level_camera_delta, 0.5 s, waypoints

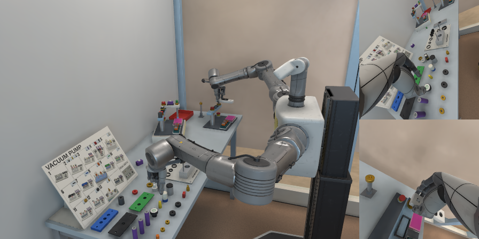R 259 641 2016, 3 100 -2, 51 0 86, 28, tips 15 28 134, 26 72 135, 7 72 135, -11 47 60. L -110 651 945, 0 100 0, 31 0 -95, 18, tips 15 -27 134, 17 -75 135, 7 -47 80, -11 -44 71. Base. Camera 1583, -2 36 93, 100 5 0

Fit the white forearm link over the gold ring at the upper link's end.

R500518500500500500486t504536485i496481493m498481492r500499500 L499501499500500500501t500500499i500500501m500500500r500500500 B500500500
